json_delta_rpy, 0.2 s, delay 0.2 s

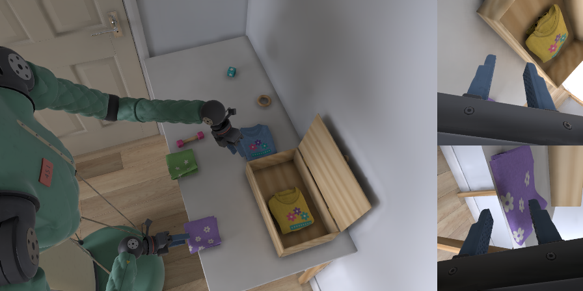R 428 -128 790, 91 0 -40, 40 0 91, 47. L 708 75 987, 35 -38 -86, 49 -71 51, 37. Base. Camera 451 -537 2155, 14 49 -86, 96 -29 -1

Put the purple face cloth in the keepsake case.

{"right": {"position": {"x": 8.5, "y": 0.5, "z": -0.5}}, "left": {"position": {"x": -25.4, "y": 17.9, "z": -1.1}, "rotation": {"roll": -0.7, "pitch": -1.1, "yaw": 5.2}, "grip": 0.38}}
